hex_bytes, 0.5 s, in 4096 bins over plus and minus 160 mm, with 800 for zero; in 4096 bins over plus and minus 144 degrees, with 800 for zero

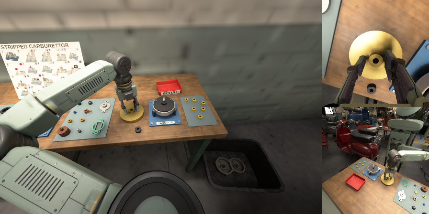R -154 441 406, 0 100 0, 87 0 50, 44. Base. Head -5 46. Camera 483, 0 72 69, 100 0 0

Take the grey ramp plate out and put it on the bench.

77791B38A800801873AF7800800800800800
